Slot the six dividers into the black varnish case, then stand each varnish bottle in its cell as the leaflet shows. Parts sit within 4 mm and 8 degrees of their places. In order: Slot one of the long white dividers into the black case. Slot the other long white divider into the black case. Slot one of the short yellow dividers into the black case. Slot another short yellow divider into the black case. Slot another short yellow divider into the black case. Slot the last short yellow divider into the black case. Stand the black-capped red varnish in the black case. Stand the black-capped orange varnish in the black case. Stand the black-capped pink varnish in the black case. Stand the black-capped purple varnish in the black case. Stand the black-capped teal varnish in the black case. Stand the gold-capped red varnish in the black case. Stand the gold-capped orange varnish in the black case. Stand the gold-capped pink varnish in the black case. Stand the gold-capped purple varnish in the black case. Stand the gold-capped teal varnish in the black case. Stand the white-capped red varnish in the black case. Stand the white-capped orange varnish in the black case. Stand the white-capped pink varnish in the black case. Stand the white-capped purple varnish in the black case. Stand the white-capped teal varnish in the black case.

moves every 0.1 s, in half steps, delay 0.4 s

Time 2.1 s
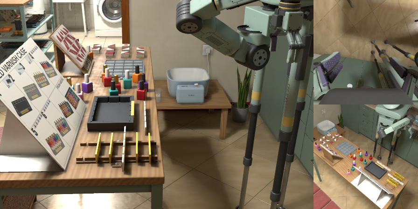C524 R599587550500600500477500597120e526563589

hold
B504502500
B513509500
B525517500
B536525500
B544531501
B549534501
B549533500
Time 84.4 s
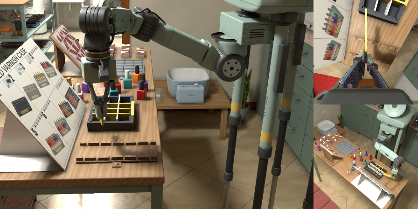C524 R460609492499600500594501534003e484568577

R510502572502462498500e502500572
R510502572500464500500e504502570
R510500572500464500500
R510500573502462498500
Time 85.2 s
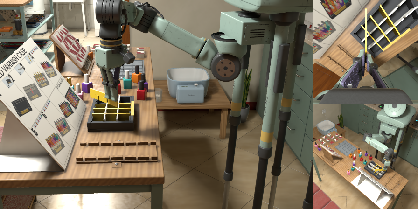C524 R465609523499600499562501579003e483568609

R510502573502462500500
R510500572502462500500
R510500572502464500500e524516561
R510502568500466498500e536498562
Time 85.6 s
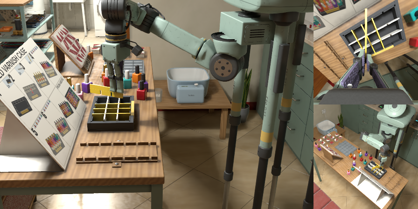C524 R467609538500600500538501592003e485572624

R509516556500472498500e531504552
R507530542502478500500e521516541
R503540524502486500500e516508527
R500536508e517490517
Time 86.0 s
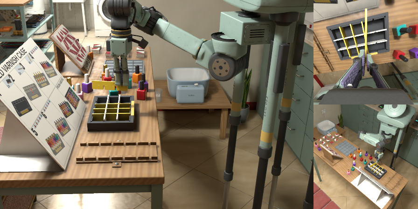C524 R469609553499600500512500599003e489577637

R500526502e510490507
R500516500e504498506
R500508500
R500504500
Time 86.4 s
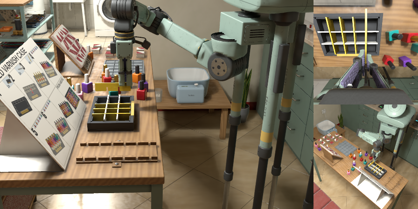C524 R471614563500600500495500600003e494578646

hold
hold
hold
R500506502490500499500
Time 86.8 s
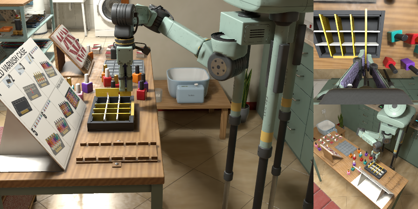C524 R471619563500600500495500600003e496577647

R502510504482500499500
R500512506478500499500
R500510506478500499500
R498508502486500499500
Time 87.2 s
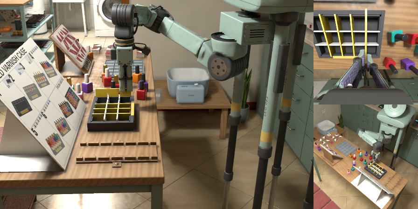C524 R471619563500600500495500600003e495577647

R496504500494500498500
R498504498500500500500
R500508500500500502500
R502508500
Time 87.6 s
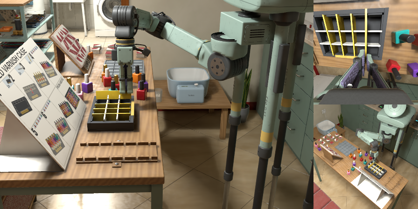C524 R471621564501599485495515599003e498585655

R502508502
hold
R502504502500500498500
R502502502
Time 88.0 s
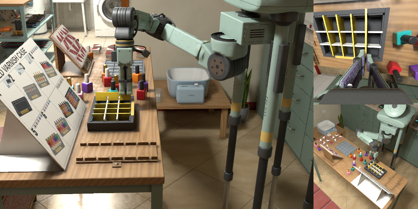C524 R471622564500599484495516599003e499587656

R500502504502500498500
R500502504506500498500
R500504502512500497500
R502504494522500499500
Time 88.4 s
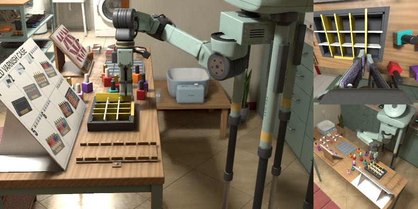C524 R471623564500599483495517598003e499588656

R501506490530500500500
R502504492522500503500
R502504496
hold
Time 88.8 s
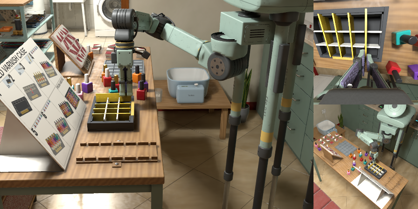C524 R471624564501599488495512599003e498587655

hold
R500506500
R500512500
R500516498
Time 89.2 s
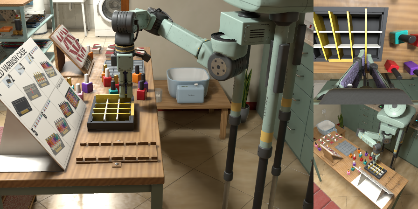C524 R471624563499600501495499600003e495580648

R500516498
R500512500
R500506500500500500510
hold
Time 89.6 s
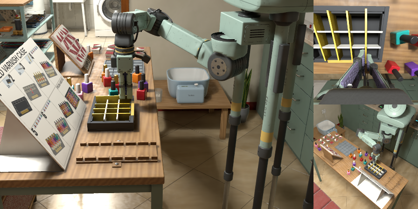C524 R471626563500600501495499600003e495581648

R500502500
hold
R500498500
R500480502
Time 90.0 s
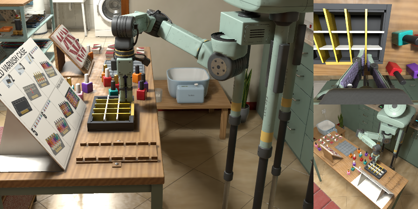C524 R471628563500600501495499600008e494582648

R502460506500502500500
R511440521500508500500
R521430543500514500511
R534442568500522500500
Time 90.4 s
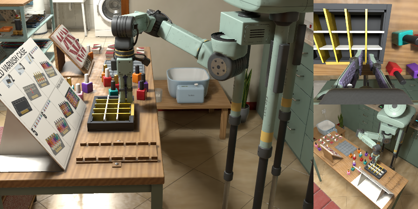C524 R471628563500600501495499600016e494582648

R543462588498528500500e576488567
R543480586498526498500e578498567
R539488574500522498500
R525504549500516498500
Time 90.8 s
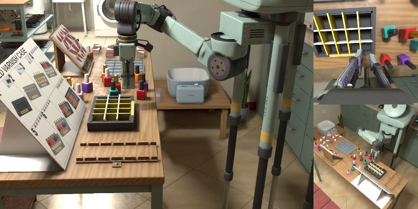C524 R474615569500600501502499600020e498577651

R514516525
R505518510502504498500
R500512504502502500500
hold
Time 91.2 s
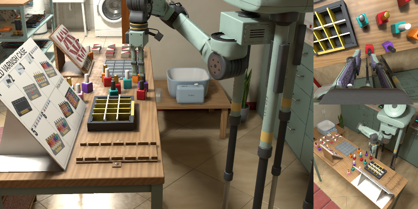C524 R482611586499600500520500598027e514576665

hold
hold
R500512500
R500526500
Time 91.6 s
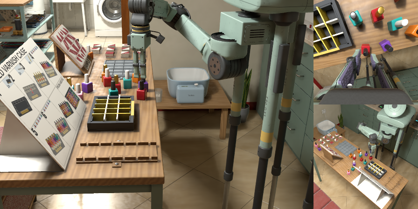C524 R483614588500600500522500597027e517578668

R500534500
R500538500
R502532500
R500526500
R500516500
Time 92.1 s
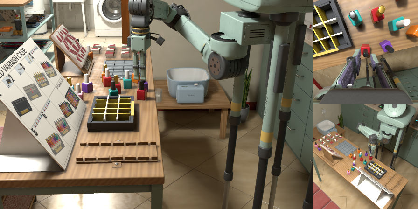C524 R483616588500600500522500598027e517580668

hold
hold
R500500500500500500480
hold
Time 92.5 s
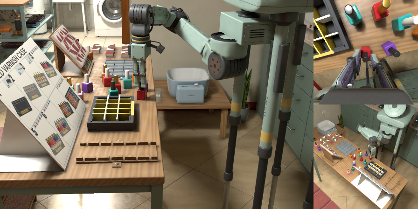C524 R483623588500600500522500598027e517583669

hold
hold
hold
hold
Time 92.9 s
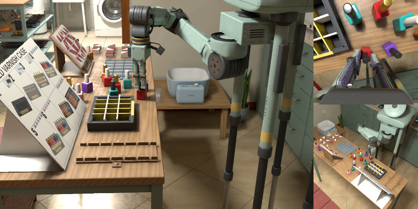C524 R483624588500600500522500598025e517584669

hold
hold
R500496500
R500480500
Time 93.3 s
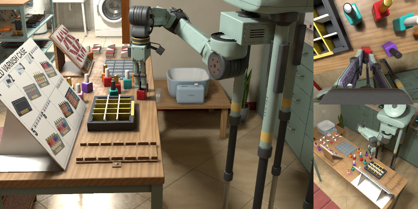C524 R483624588500600500522500598015e516584669

R500458500
R498428494
R491410487e492448474
R480414463500496500500e473444456
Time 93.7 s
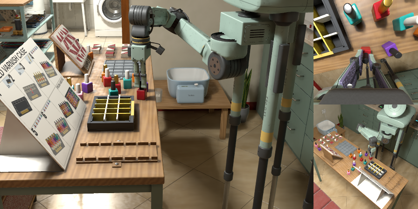C524 R483623588500600500522500598015e517583669

R468434440500492500500e454448439
R457460416500488500500e439458424
R448480403500486500500
R446492399500486502500
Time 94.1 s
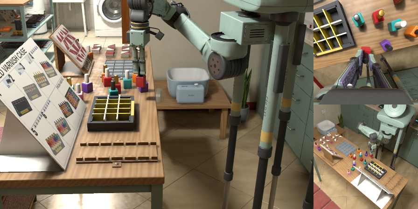C524 R482608586500600500522500598015e516577666

R446494399498488502500
R448494399498488502500
R446494397498486502500
R446494397500486502500
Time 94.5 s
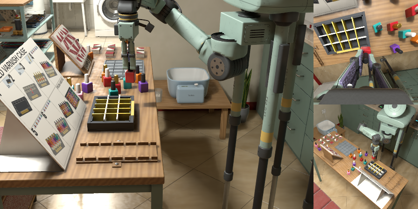C524 R473600568501600500513499599015e504568651

R446496401500488502500
R452496411498490502500
R459500424498490502500
R473510450
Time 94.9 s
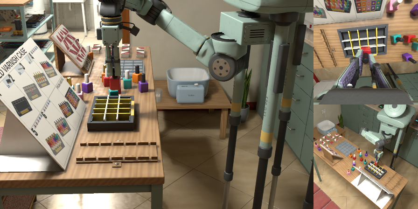C524 R462598546501600500504500600015e491565630

R484520473498496502500
R491520491
R498514498
R500508500
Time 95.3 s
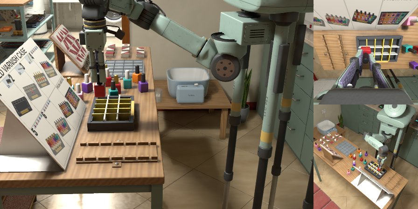C524 R453598529501600500496500600015e485565610

R500504500
hold
hold
hold
